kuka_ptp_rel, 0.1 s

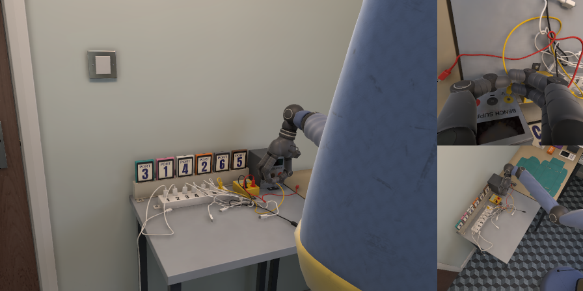R joints 35 17 50 52 -46 -95 -75, 806 -689 46, 10 23 -97, 30 92 25, 0, tips 0 -10 159, 15 5 158, -15 13 161. Torso joints 936. Base. Camera 47 349 602, 67 -67 -31, -70 -72 4

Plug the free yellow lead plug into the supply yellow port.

PTP_REL {A1 0.25, A2 0.39, A3 -0.51, A4 -0.78, A5 0.28, A6 0.47, A7 0.00}
